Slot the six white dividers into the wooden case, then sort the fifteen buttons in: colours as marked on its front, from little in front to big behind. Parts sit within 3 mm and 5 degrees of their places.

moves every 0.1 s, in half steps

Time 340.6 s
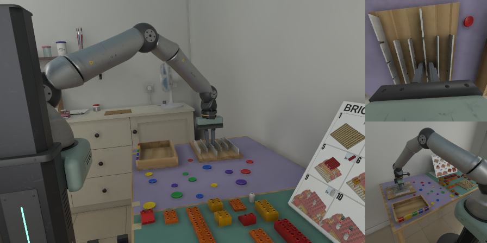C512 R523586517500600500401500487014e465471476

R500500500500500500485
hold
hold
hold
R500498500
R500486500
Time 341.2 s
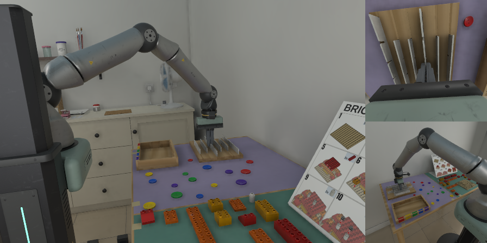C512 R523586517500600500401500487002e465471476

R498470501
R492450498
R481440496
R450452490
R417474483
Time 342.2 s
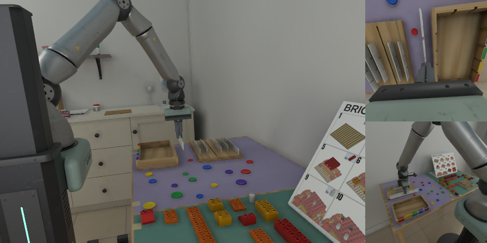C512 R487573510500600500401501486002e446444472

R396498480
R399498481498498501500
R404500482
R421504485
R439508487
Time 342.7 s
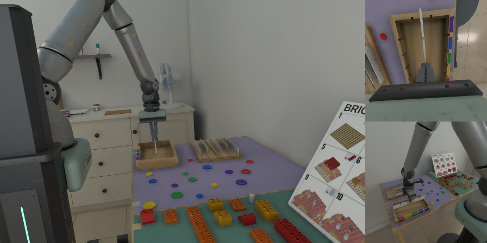C512 R462573505500600500401500486002e433436472

R464516493
R481522496
R492516498
hold
hold
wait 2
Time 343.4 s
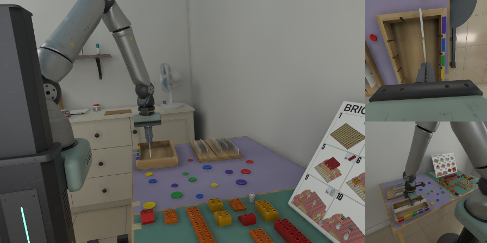C512 R458577504500600500401500486002e432437473

R501504502
R503508501
R500510500
R500512500
R500516500
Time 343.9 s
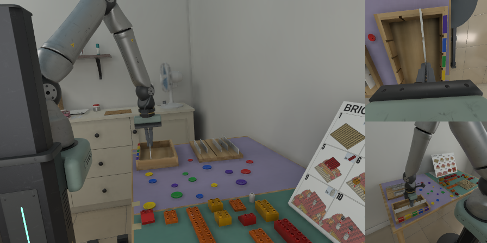C512 R458579504500600500401500486002e433438475

R500520500
R500524500
R500528500
R500526500
R500520500
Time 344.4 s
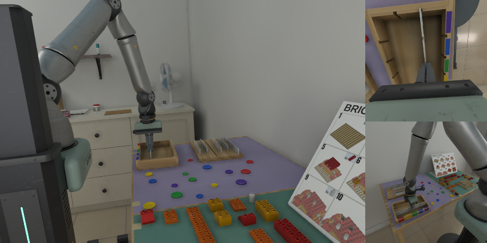C512 R458585504500600500401500486002e436443478

hold
hold
R500502500
hold
R500502500500500500513
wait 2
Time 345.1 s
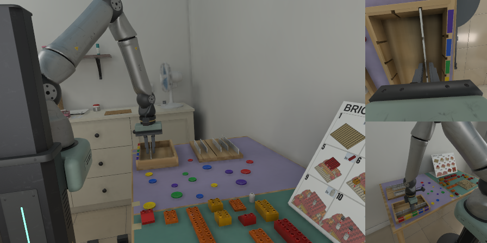C512 R458586504500600500401500486015e437443479

hold
R500498500
R500484500
R504468499
R527458504
R553458508
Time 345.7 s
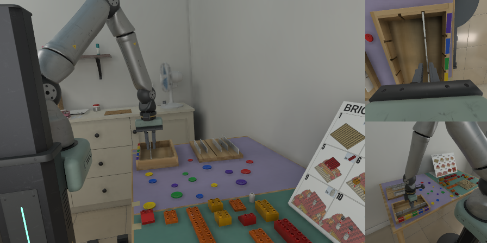C512 R460581505500600500401500486015e435440475

R581472514
R598490517
R604498520
R604498520
R603498518502502499500
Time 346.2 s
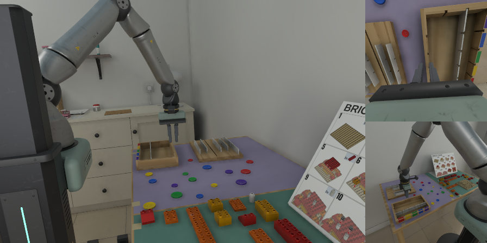C512 R486577509500600500401500486015e446445473

R605500517
R606500519
R604500520
R603498518
R605498517
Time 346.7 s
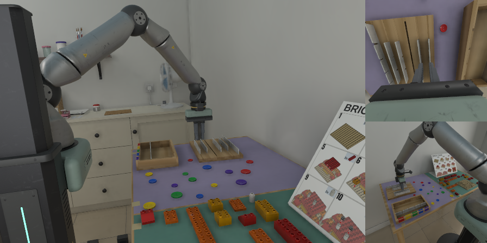C512 R515576514500600500401500486015e460459473

R606498519
R603500518
R598502517499502498500
R588504517
R561510513
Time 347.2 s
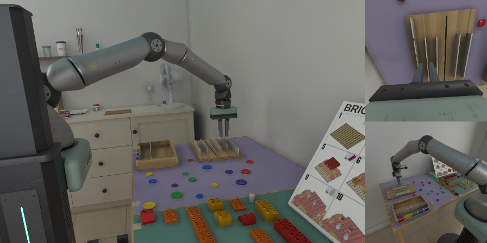C512 R541577519499600499401499487015e472482474

R533516507
R512512504502500499500
hold
hold
hold
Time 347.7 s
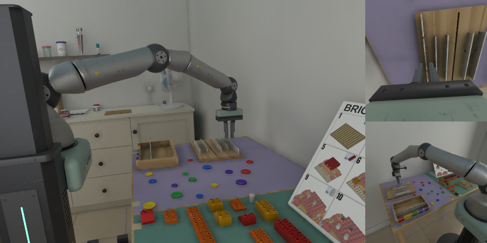C512 R546579520500600500401500487015e474489474

R501514502
R501528502
R501534502
R500530500
R500518500
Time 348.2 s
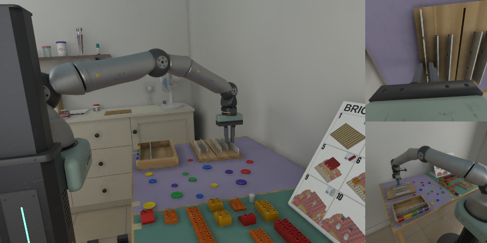C512 R546585520500600500401500487015e475493475

hold
hold
R500500500500500500485
hold
hold
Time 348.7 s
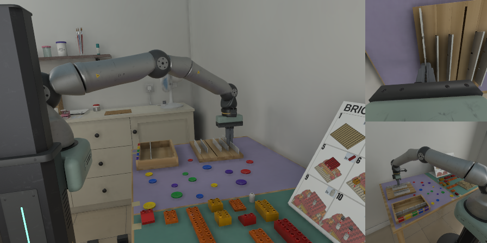C512 R546586520500600500401500487002e475494475

hold
R499498498
R499486498
R500470500
R493452500
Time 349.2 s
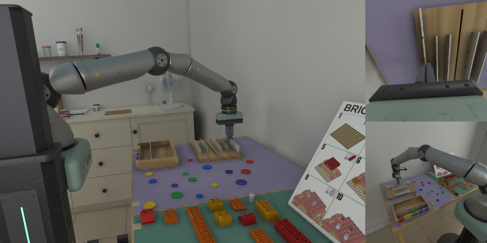C512 R546582520500600500401500487002e475491475

R482442498
R448452491
R415474484
R397488482500498500500
R396498480
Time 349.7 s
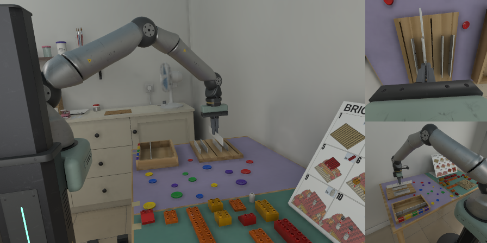C512 R526573517501600500401501487002e465467473

R396502480
R396502480
R396500480
R396500480
R395500483
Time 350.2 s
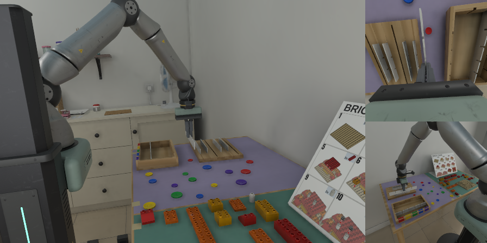C512 R498573511501600500401501487002e452449472

R397500482
R399500481500498500500
R407502482
R422506487
R440510489
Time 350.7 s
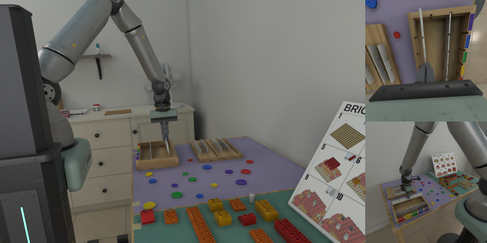C512 R473574507501600500401501486002e439439471

R464516493499500503500
R482520498
R493516500
R497506499
hold
hold
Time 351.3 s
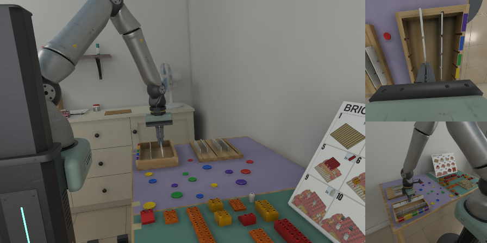C512 R469577506500600500401500486002e439440473

hold
R501502502
R501506502
R500510500
R500514500
R500520500
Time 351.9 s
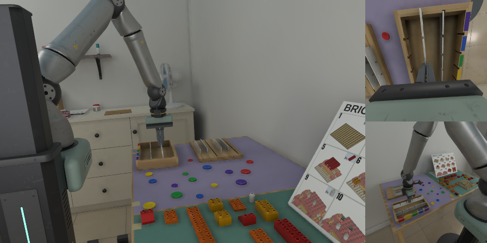C512 R469580506500600500401500486002e440441474

R500526500
R500528500
R500524500
R500520500
hold
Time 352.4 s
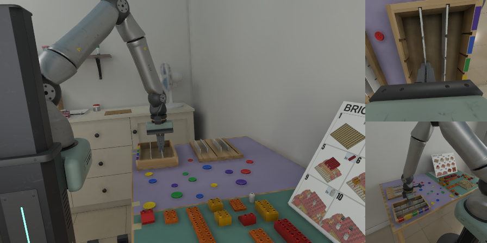C512 R469586506500600500401500486002e443446477

hold
hold
hold
R500502500500500500513
hold
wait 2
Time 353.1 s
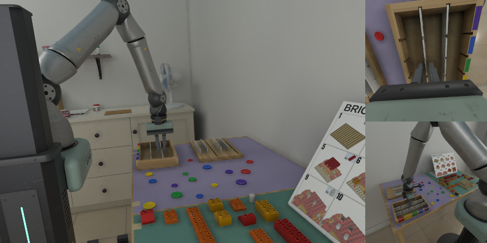C512 R469586506500600500401500486015e443446477

R500492500
R500478500
R514464503
R535454510e490480485
R561460517
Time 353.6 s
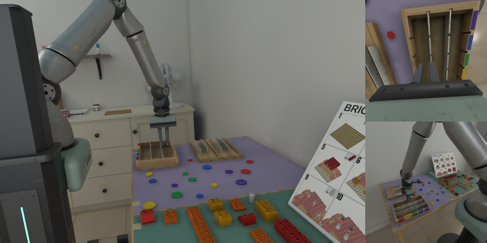C512 R475578508500600500401500486015e441442474

R583478524
R597494527500502500500
R600500528
R594500527
R588502524
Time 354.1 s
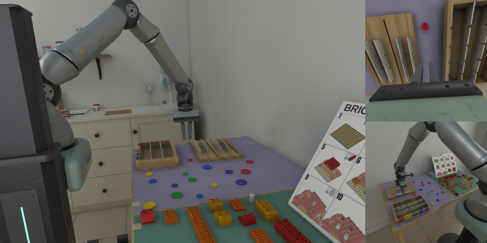C512 R500576515500600500401500486015e451451474

R568506520
R541514511
R518516505
R504508502500502500500
hold
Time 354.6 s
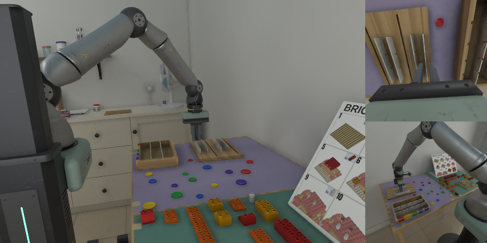C512 R508579517500600500401500487015e457458476

R500500500
hold
R501504497
R503510493
R503520491
R502528492
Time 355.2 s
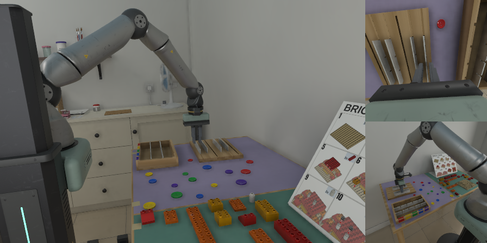C512 R509582516500600500401500487015e458459476

R501528494
R501522497
R500514500
R500506500
hold
